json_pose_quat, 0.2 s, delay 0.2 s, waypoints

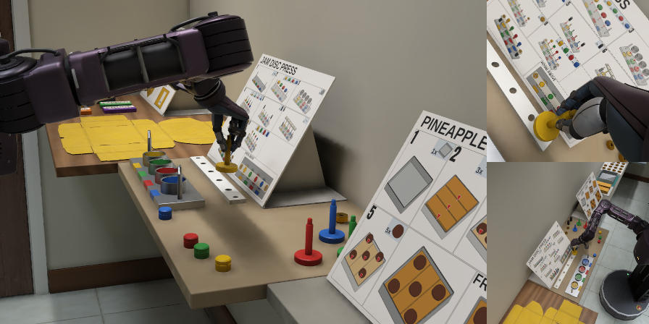R 558 -136 115, 0 0 -100, 98 -21 0, 3, tips 13 31 104, 21 46 106, 6 47 106, -8 36 47, -18 35 43. Base. Camera -443 -1050 463, 73 63 -27, 66 -75 1
{"arm": {"position": [0.558, -0.136, 0.115], "rotation": [0.001, 0.779, 0.627, -0.001], "gripper": 0.003, "thumb": [0.013, 0.031, 0.104], "index": [0.021, 0.046, 0.106], "middle": [0.006, 0.047, 0.106], "ring": [-0.008, 0.036, 0.047], "little": [-0.018, 0.035, 0.043]}, "base": [0.000, 0.000, 0.000]}

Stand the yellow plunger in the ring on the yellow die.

{"arm": {"position": [0.576, 0.018, 0.115], "rotation": [-0.001, 0.764, 0.645, -0.002], "gripper": 0.000, "thumb": [0.015, 0.048, 0.098], "index": [0.018, 0.036, 0.102], "middle": [0.005, 0.038, 0.102], "ring": [-0.008, 0.035, 0.048], "little": [-0.018, 0.034, 0.043]}}
